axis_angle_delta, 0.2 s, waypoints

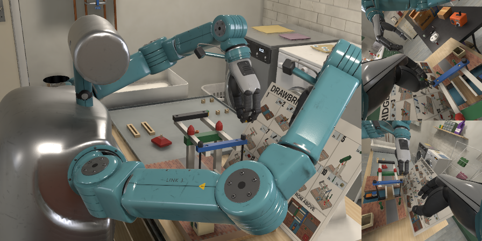R 507 -275 292, -27 27 -93, 71 71 0, 32, tips 15 23 124, 21 70 125, 4 70 125. L 499 -82 246, 4 6 -100, -7 100 6, 6, tips 15 -36 124, 21 -56 125, 4 -59 125. Base. Camera -45 -976 673, 36 85 -39, 92 -38 1

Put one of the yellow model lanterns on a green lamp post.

right position: 0.0 0.0 0.0; rotation: 0.77 -0.61 -0.17 0.1; gripper: 3.2; thumb: 0.0 0.0 0.0; index: 0.0 -0.1 0.0; middle: 0.0 0.0 0.0
left position: -0.8 -4.4 0.4; rotation: 0.09 -0.21 -0.97 3.1; gripper: 0.0; thumb: 0.0 -1.5 -0.6; index: -0.1 0.7 -0.3; middle: 0.0 0.8 -0.4
base: 0.0 0.0 0.0
